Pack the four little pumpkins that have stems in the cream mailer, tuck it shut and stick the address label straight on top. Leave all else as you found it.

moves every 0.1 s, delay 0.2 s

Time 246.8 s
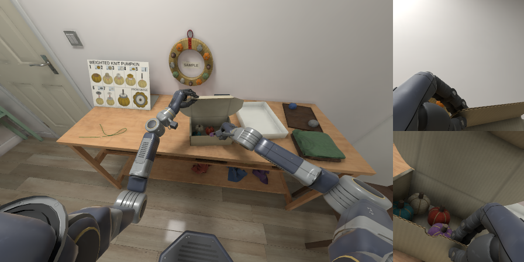C546 R535633364475594523503477597000t515539623i524550625m506551625r490542556l478542551e608597275 L502588387580526554502589454000t512460624i524449625m506447625r490457556l478458551e446630280

Lt505468484m503518489
Lm502517490
Rt503524490i496486494m499489494r500501500 L500499499499500501500t502475489i496514493m499511494
R500498499t501508497i499495498m500496498r500501500 L500496501494501500500t500491497i498505498m499503498
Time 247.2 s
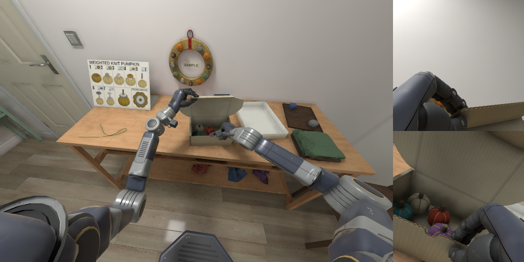C546 R535633364475594523503477597000t515539623i524550625m506551625r490542556l478542551e608597275 L502587387580527554502588453000t513461624i524449625m506448624r490457556l478458551e445629280

R500497499t500499500i500501500m501501500r500499500 L499493502490501500500t499500500i499499500m499499500
Rt501498500i500502500m502502500r500499500 L499492503487500500500t500501499i498497500m500497500
Rt500497500i500504500m501503500 L500492504486500500500t500502499i500497500m499497500
Rt500497500i500505500m500504500 L500492504485500499500t500503500i500496500m499496500
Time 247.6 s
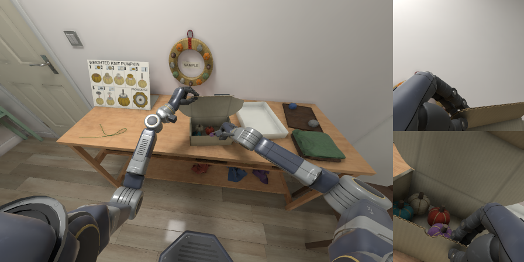C546 R535633364475594523503477597000t515536624i524552626m505552625r490542556l478542551e608597275 L502586388580533550501583444000t513462624i525448626m505447625r490457556l478458551e442628282

R500498499t500489500i500517501m501514500r500500503l500499501 L498493504485500499500t501512500i499485499m500488500r500502503l500502504
R500492499t500486500i500514500m501517500r500499504l501498506 L493492500489500499500t502514501i499483500m501484501r500502506l500501503
R500484499t500490500i500513499r500499507 L487490495492500500500r500501504l501502506
R501477500500500501500i500506499l500499502 L482489492493499500500m501493500r500500502
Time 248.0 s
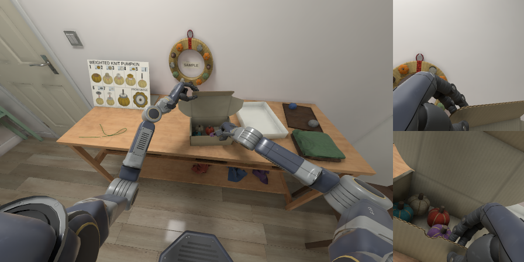C546 R535632364475594523503477597018t515529624i524563626m506562625r490542558l478541552e608596275 L502583390581542542502569428017t513470624i525438625m504438625r490458558l478460553e438623288

R504473501500500502500r500499504l500500502 L478488491492499499500m501498500r500500502l500500503
R514473506499501507500r500500502e510485498 L476494494489497498500l500500502
R524474511498503511500r500500502 L476500498486495498500r500500502e490495503
R532475515498503514500l500500502 L479506503486494498500r500500502
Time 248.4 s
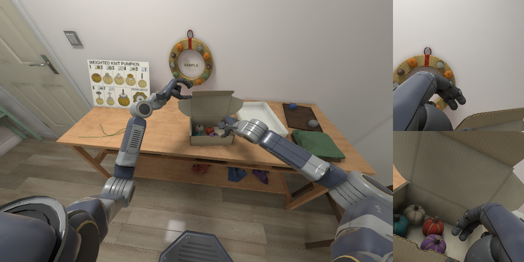C546 R537622365472593523504477597035t515522624i524572625m506571625r490540564l478539557e610592276 L493579387580546538504559420035t515478624i524429625m506428625r490459562l478461557e435622289

R534476516498503516500 L481510505486494497500r500500502l501500501
R535477517498504517500 L481512506485493497500r500500502
R534477517497504517500 L481512506485493497500
R534478519497503517500 L482512505485493497500r500501501
